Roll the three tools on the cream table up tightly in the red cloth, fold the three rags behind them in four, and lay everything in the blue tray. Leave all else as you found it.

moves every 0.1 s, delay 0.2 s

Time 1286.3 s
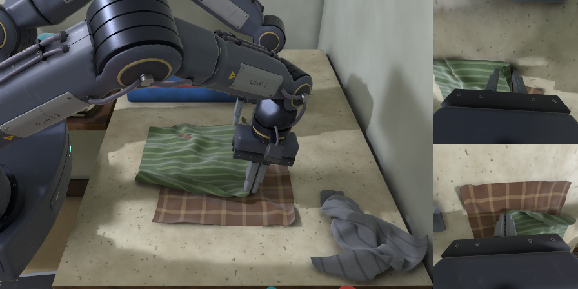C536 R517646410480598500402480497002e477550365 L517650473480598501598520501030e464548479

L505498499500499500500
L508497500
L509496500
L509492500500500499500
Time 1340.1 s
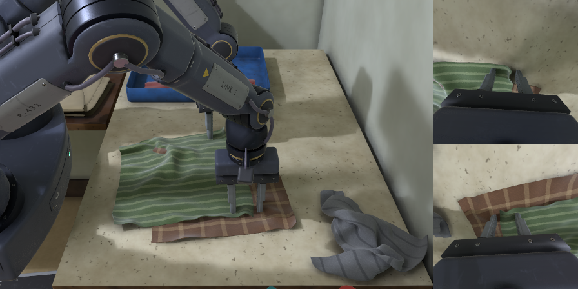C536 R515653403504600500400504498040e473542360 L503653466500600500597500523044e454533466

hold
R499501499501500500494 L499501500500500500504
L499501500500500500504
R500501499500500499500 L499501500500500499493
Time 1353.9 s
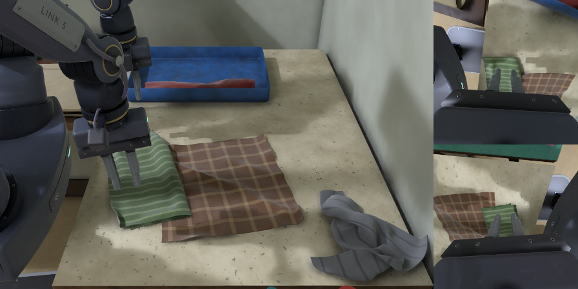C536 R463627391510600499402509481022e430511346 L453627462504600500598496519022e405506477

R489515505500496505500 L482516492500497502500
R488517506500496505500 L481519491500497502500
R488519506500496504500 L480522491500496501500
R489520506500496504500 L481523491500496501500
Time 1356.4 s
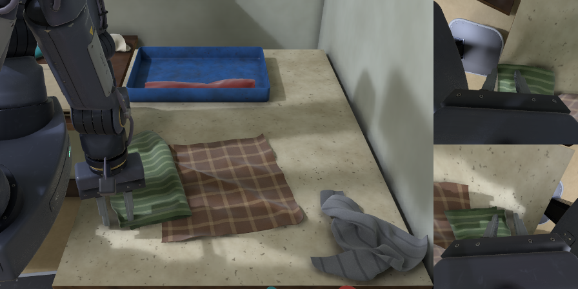C536 R455652395500600500405500470032e453521366 L439652455500600500596500528038e432515458

L499500500
R499500500 L499501500
L499501500500500501500
R499501500
L500501500500500500500
L499501500
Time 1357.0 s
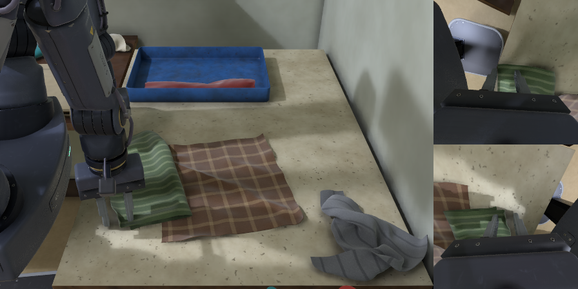C536 R455652395500600500405500470032e453521366 L439652455500600500596500528038e433516458

L499501500
R500500500 L499501500
hold
R499501500
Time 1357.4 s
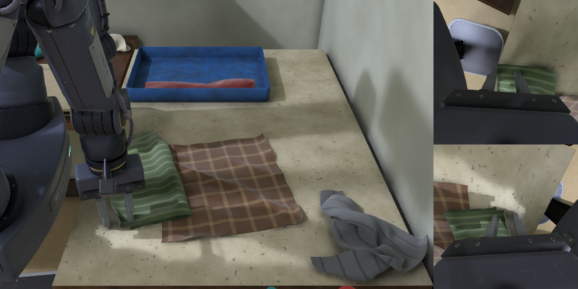C536 R455652395500600500405500470032e453521366 L439653455500600500596500528038e434516457

hold
hold
R499499500
R499499500500500500503 L499501500500500500493
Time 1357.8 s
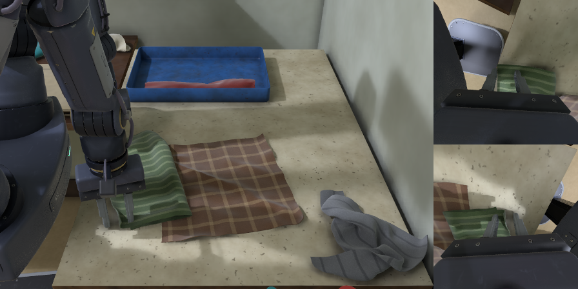C536 R455653395500600500405500470032e453521367 L440653455500600500596500528038e434516457

R499500500
L499500500
L499500500500500500504
R499500500500500500495 L499501500500500500497
R499501500
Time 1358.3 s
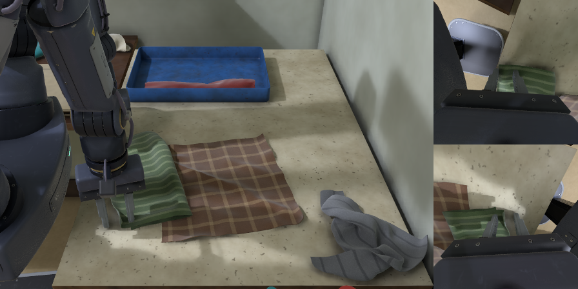C536 R455653395500600500405500470035e453521367 L440653455500600500596500528031e434516457

hold
R500500500500500500505 L499500500500500500508
hold
L499501500
R499501500
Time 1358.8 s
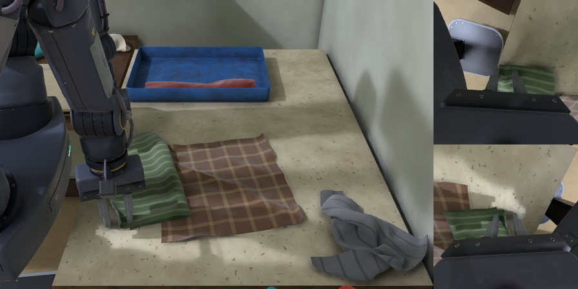C536 R455653395500600500405500470029e453521367 L440653455500600500596500528028e434516457

hold
hold
hold
hold
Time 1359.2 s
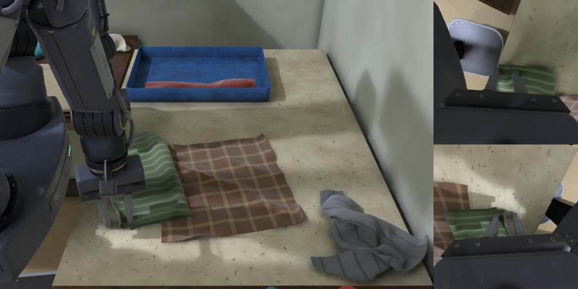C536 R455653395500600500405500470030e453521367 L439653455500600500596500528030e434516457

R499500500500500500493 L499501500500500500493
hold
L499500500
R499501500500500500504 L499500500500500500504
R499500500500500500504
R499500500500500500504 L499501500500500500493
R499500500500500500504
hold
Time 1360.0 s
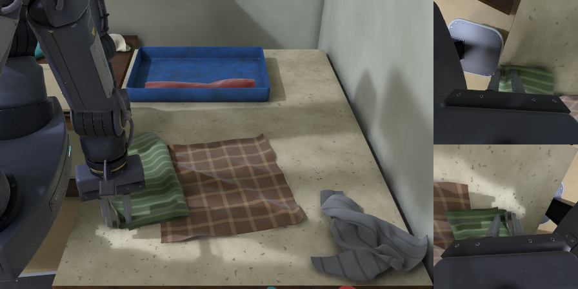C536 R455653395500600500405500470024e453521367 L439653455500600500596500528023e434516457

R499500500500500500493 L499500500499500500504
hold
L499501500500500500494
R499500500500500500504
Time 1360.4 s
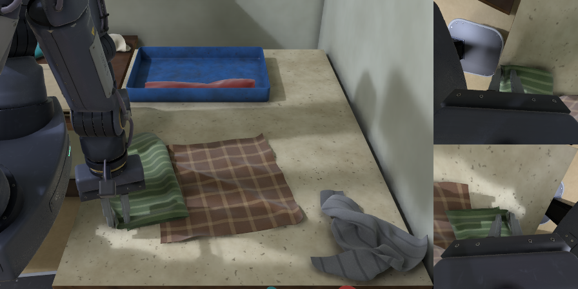C536 R455653395501600500405500470018e453521367 L439653455500600500596500528016e434516458

hold
R499500500500500500496
R499501500 L500501500500500500495
R499501500500500500495 L499500500500500500497
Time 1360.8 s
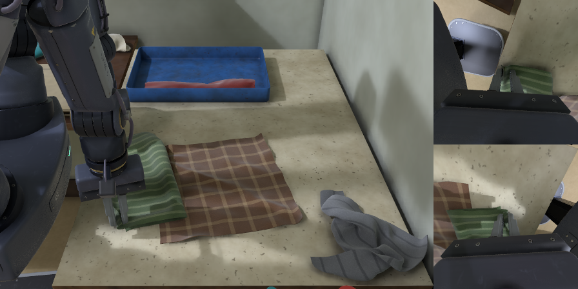C536 R455653395500600500404500470012e453521367 L439653455500600500596500528010e434516457

R499500500 L499500500500500500497
R499500500500500500497 L499501500
L499501500500500500497
hold
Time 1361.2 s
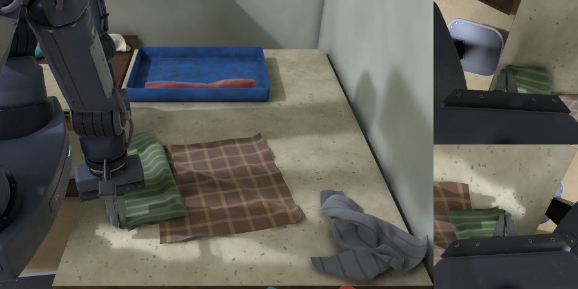C536 R455653395500600500404500470005e453521367 L439653455500600500596500528003e434516457

R500501500
L500500500500500500504
hold
R499500500500500500497 L499501500
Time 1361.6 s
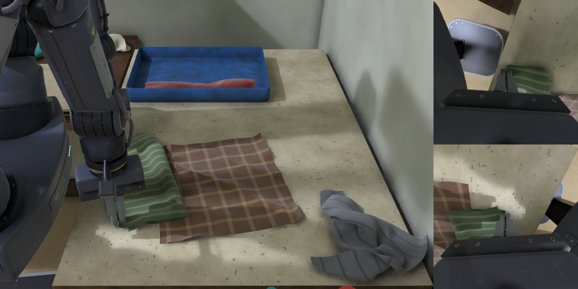C536 R455653395500600500404500470002e453521367 L439653455500600500596500528003e434516457

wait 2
R499501500500500500504
L499500500
hold
R499500500
